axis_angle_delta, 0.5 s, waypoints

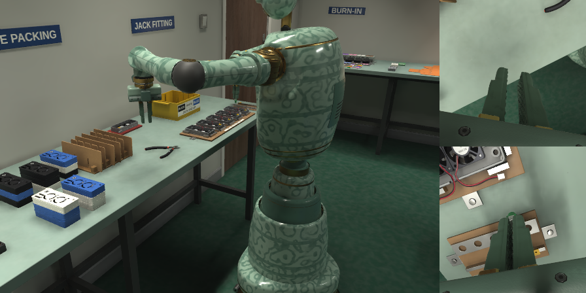R 484 -445 71, 1 2 -100, 99 -16 0, 3. L 442 410 193, 1 0 -100, -72 -70 -1, 13. Base. Camera -357 1397 607, 42 -82 -38, -89 -46 0

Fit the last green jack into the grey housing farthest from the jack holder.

right position: -3.7 17.6 1.9; rotation: 0.13 -0.05 -0.99 32.2; gripper: 0.0
left position: 0.0 0.0 0.0
base: 0.0 0.0 0.0
